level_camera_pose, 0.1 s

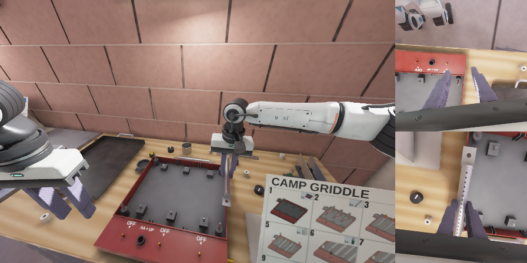R 112 404 346, 1 100 -1, -98 1 19, 21. L -278 315 161, 0 100 0, -100 0 -3, 47. Base. Camera 1379, 0 52 85, 100 0 0
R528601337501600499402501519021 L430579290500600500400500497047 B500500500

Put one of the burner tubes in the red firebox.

R516603333501600500402501518000
